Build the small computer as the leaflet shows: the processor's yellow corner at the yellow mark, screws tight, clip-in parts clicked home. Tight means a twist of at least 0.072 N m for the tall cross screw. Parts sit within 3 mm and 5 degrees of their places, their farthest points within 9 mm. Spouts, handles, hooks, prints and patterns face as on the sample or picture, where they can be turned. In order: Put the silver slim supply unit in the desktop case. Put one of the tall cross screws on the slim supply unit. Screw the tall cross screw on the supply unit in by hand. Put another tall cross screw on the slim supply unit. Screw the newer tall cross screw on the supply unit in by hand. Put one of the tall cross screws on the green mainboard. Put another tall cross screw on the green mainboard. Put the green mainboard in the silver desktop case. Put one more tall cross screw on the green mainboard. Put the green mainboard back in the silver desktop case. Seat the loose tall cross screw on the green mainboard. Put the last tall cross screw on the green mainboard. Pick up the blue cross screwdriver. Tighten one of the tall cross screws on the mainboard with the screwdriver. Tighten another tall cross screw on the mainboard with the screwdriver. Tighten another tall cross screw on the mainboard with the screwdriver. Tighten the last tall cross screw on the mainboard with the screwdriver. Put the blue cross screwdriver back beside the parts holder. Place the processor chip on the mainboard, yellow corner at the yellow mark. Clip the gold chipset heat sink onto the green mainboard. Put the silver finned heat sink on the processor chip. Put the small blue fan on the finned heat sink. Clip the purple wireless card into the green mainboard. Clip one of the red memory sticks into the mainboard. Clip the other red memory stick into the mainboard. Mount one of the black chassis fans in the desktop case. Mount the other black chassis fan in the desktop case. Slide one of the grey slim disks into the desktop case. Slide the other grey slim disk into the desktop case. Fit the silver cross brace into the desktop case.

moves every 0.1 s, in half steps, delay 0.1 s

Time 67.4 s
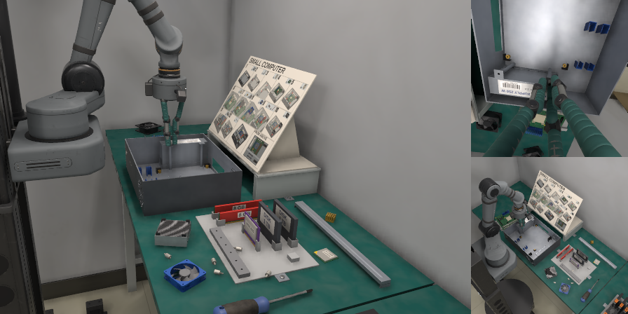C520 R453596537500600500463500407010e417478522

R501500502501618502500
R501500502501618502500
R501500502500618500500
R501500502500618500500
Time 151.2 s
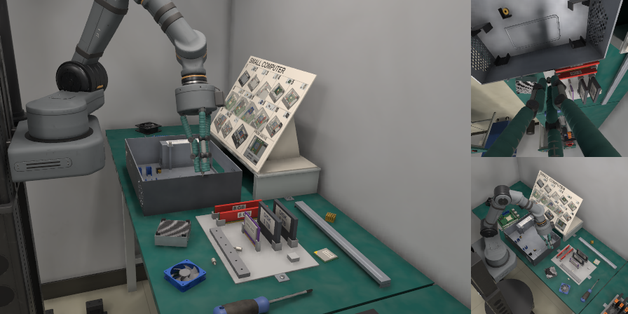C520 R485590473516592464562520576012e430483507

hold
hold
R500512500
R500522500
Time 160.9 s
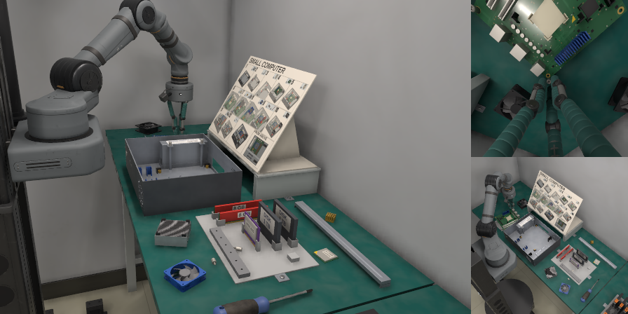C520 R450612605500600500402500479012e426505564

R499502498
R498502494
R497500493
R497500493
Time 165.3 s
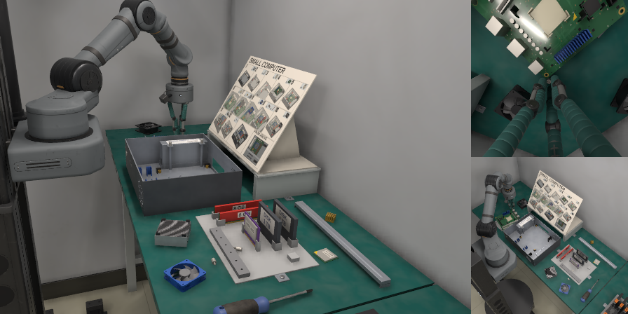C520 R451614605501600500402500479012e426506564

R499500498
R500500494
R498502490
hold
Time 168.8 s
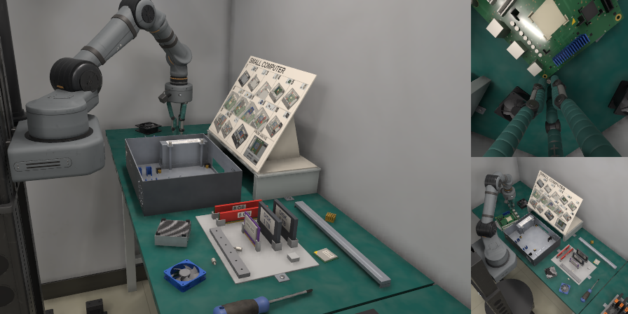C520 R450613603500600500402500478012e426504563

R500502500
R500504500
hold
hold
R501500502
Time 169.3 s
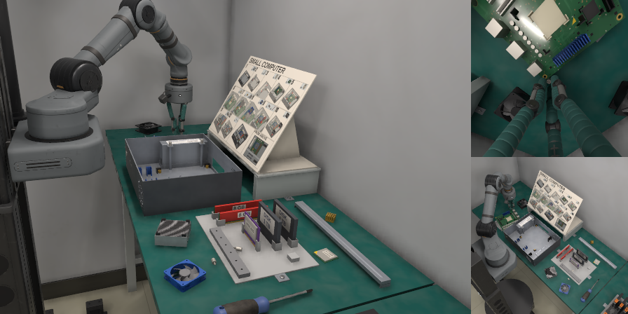C520 R450613603500600500402500478012e426505563

R502500506
R502500506
R502500506
R502500506
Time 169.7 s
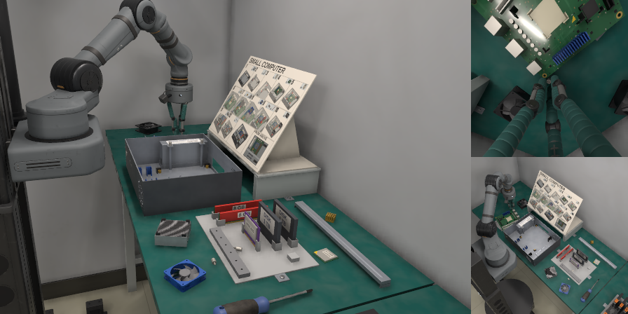C520 R450613604500600500402500478012e426505564

R502500506
R501502502
R499502496
R497502493
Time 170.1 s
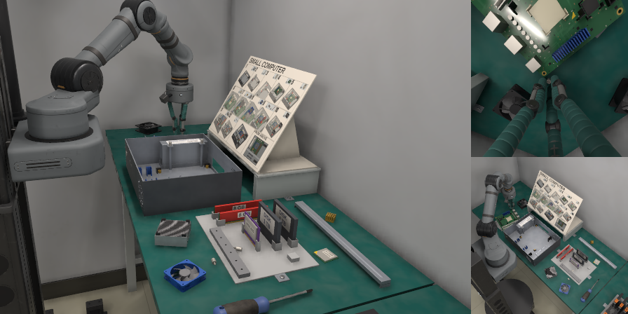C520 R451613605500600500402500478012e426506564

R496500491
hold
hold
hold
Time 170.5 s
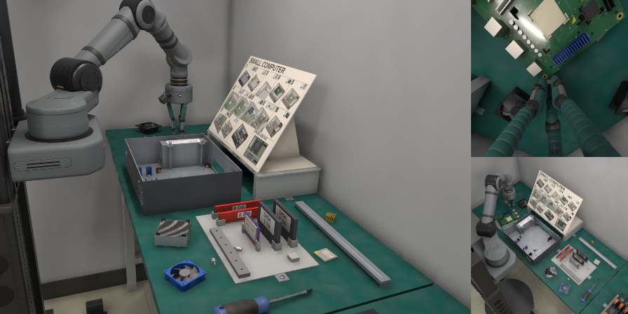C520 R450614603500600500402500478012e426505563

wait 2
R500498500
hold
R500496500
R500494500
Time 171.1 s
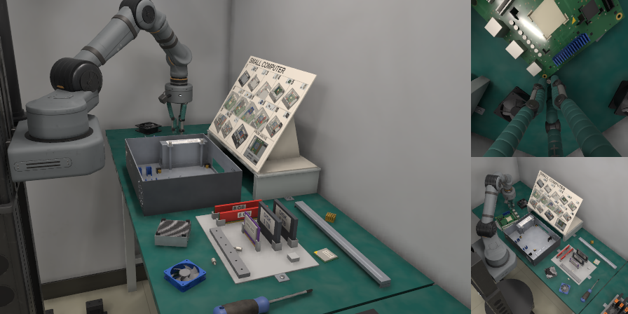C520 R450613604500600500402500478012e426505563

R499492498
R499490498
hold
hold
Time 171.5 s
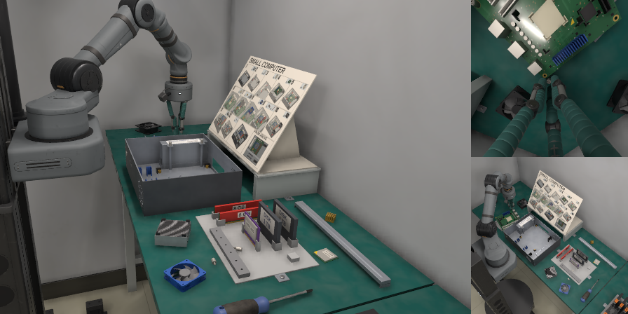C520 R450611603500600500402500478012e426504563

hold
R502492499498500501500
R501486497496496501500
R501490497486486503500
R500500496478476505500
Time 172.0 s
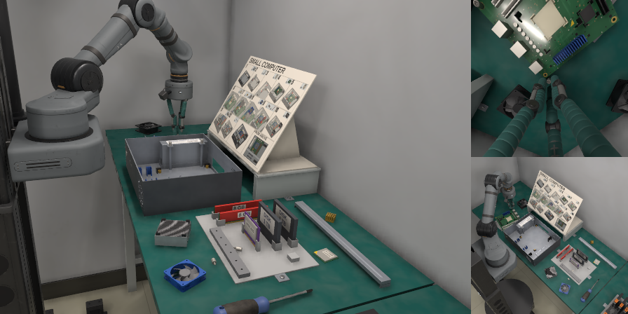C520 R450610603499600499403499477012e426503562

R502506495474470504500
R504506494474470504500
R502506495480480504500
R501508497488490503500
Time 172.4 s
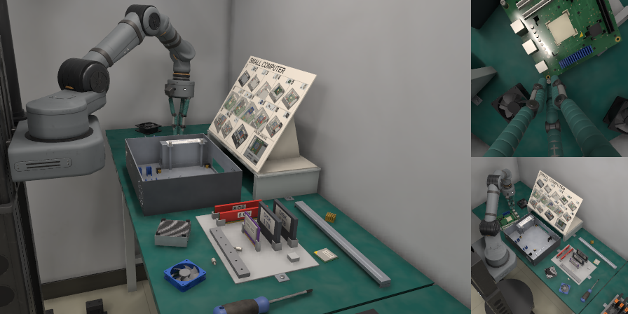C520 R451610602499598481409491459012e429511569

hold
R500502500500498500500
hold
hold
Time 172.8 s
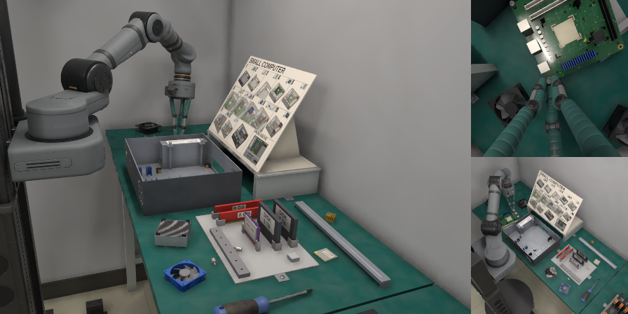C520 R451611602499597475411487456012e430514572

R498502501
R499504503
hold
R500504500
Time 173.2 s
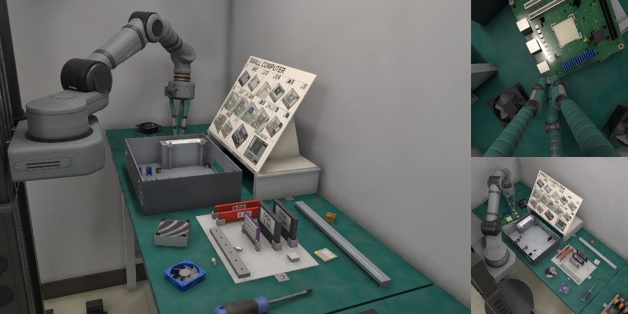C520 R451612602499597476411488455012e430514572

R500504500
R500504500
hold
hold
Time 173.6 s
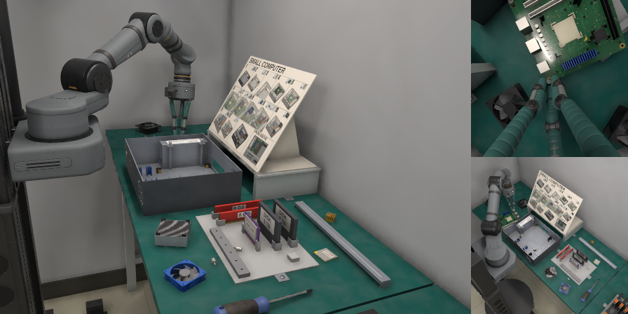C520 R451612602499597476411488455012e430515572

hold
R500502500
R500504500
R500504500
R500504500
hold
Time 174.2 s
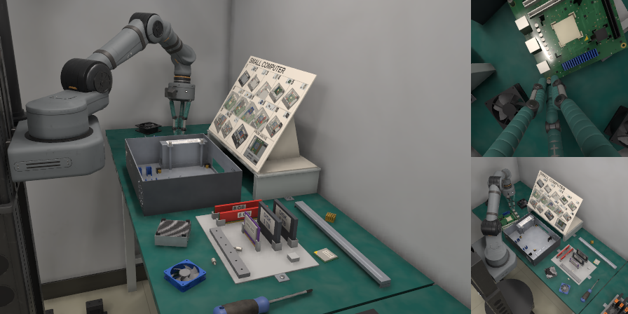C520 R451613602499597476411488456012e430515572

hold
hold
R500500500500500500504
hold
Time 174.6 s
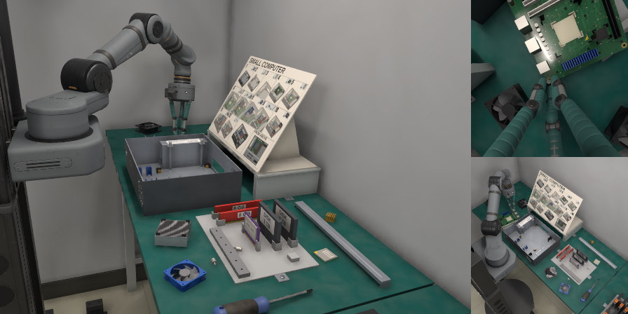C520 R451613602499597476411488456012e430515572

hold
hold
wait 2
R500484500
R499468498500500500514
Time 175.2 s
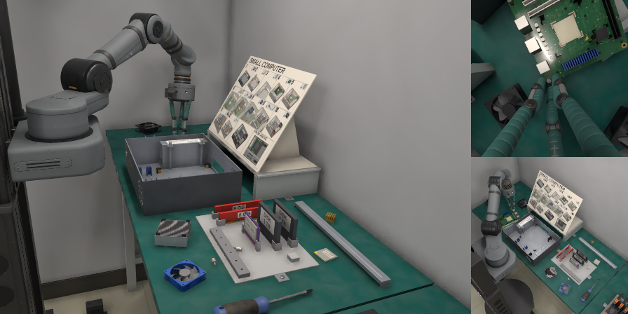C520 R451613602499597476411488456016e430515572

R495454498504496500500
R490452496509490501500
R478460489513488501500e468444463
R464474480516486502500
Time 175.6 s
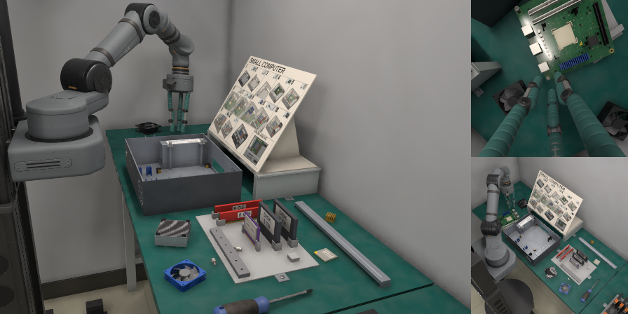C520 R449604601499598480414490451030e428508569

R448492472520482501500
R441506466522480500500
R446512468517482500500
R460512475513486499500
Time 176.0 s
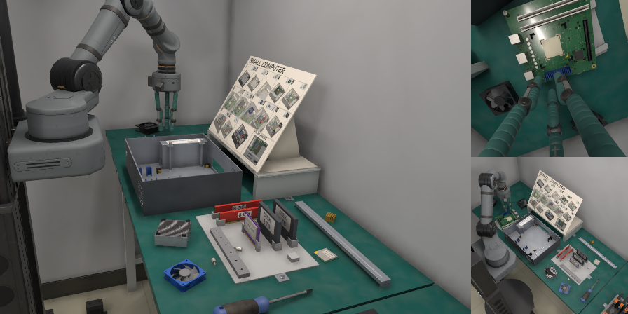C520 R438603595500600495421497439030e418495558

R478508487506492500500
hold
hold
hold
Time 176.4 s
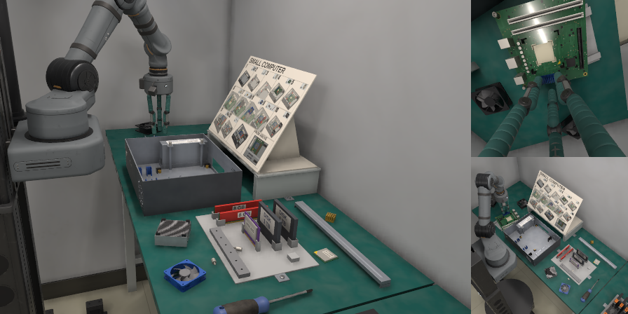C520 R434604592501600500424501435030e414491554

hold
R500514500
R500528500501500502500
R500536500
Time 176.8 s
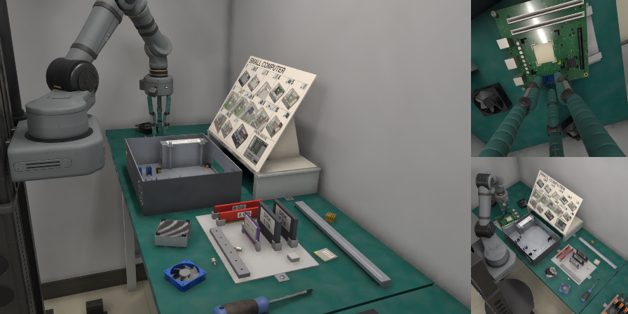C520 R434606593500600500424500435030e414492555

R501536497499500503500
R499528498
R500518500
R500508500
